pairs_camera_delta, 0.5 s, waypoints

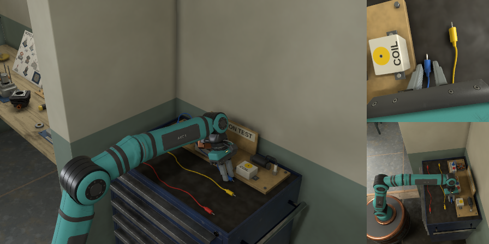R 176 212 1575, 26 93 26, -67 37 -64, 25. Camera 991, 1 -86 -50

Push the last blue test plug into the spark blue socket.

position x=+0 y=-3 z=-1 rotation rx=+1.4 ry=+1.1 rz=+0.9 grip=-24
